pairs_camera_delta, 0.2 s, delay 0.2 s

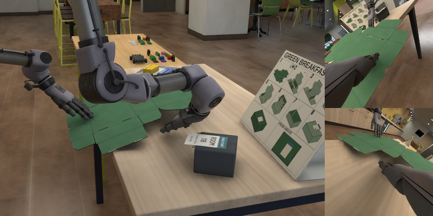R 66 121 1220, 1 95 31, -51 -26 82, 29, tips 55 104 74, 30 143 97, 5 153 102, -20 144 97, -44 121 88. L -375 47 1458, -3 93 36, -99 -8 12, 30, tips 55 -104 74, 30 -143 97, 5 -155 100, -20 -145 97, -44 -122 85. Base. Camera 1345, 1 -94 -35

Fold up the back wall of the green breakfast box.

R: position x=-11 y=-8 z=+43 rotation rx=+4.2 ry=-0.7 rz=+2.1 grip=+1 index index_x=+0 index_y=+0 index_z=+0 middle middle_x=+0 middle_y=+0 middle_z=+0 ring ring_x=+0 ring_y=+0 ring_z=+0 little little_x=-1 little_y=+2 little_z=-3 | L: position x=-1 y=+4 z=+1 rotation rx=+0.0 ry=-0.4 rz=+0.9 grip=-3 index index_x=+0 index_y=+1 index_z=+0 middle middle_x=+0 middle_y=+6 middle_z=+7 ring ring_x=+0 ring_y=+1 ring_z=+1 little little_x=+0 little_y=+0 little_z=+0 | base forward=+0 left=+0 turn_left=+0.0
